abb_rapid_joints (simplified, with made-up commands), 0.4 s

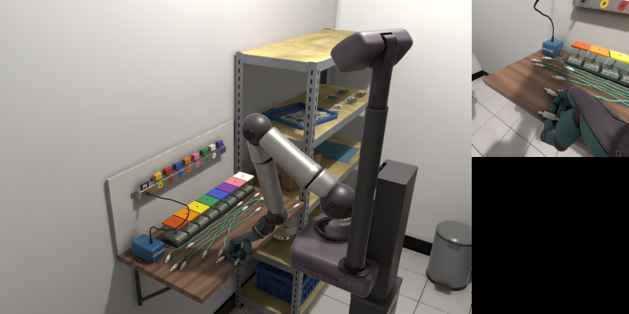R joints -7 56 -12 134 -44 -59 41, 381 104 855, -8 46 -89, 98 19 1, 7, tips 18 28 106, 19 56 107, 6 43 74, -10 41 66, -21 39 59. Torso joints 760. Base. Camera -328 1153 1854, 51 -76 -41, -83 -56 0
MoveAbsJ [-6.6,55.9,-12.0,134.5,-43.8,-59.4,41.4], v10, fine, tool0;
g_MoveTo 6.6;
Set_thumb [17.8,28.2,106.5];
Set_index [18.7,56.3,107.0];
Set_middle [6.1,43.2,73.9];
Set_ring [-9.9,40.6,66.0];
Set_little [-21.4,38.7,59.2];
Set_torso [759.5];
Set_base [0.0,0.0,0.0];

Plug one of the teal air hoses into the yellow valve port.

MoveAbsJ [-6.6,56.2,-12.0,134.4,-43.9,-59.1,41.4], v10, fine, tool0;
g_MoveTo 3.6;
Set_thumb [17.8,28.4,106.3];
Set_index [18.9,50.2,108.1];
Set_middle [5.8,43.4,73.8];
Set_ring [-9.9,40.7,65.9];
Set_little [-21.1,38.7,59.2];
Set_base [-0.1,0.0,0.0];
